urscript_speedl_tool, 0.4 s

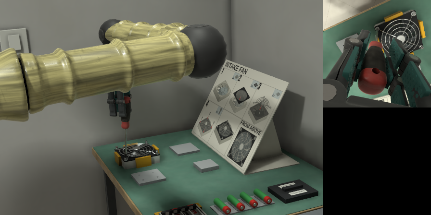R -152 431 1484, 0 100 1, 32 -1 95, 31. Base. Camera 631, -2 28 96, 100 6 0

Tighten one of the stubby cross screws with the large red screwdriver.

speedl(in_tool([-0.001, -0.004, -0.013, 0.00, 0.00, -1.43]), a=5)
rq_move(255)
set_base([0.000, 0.000, 0.000])
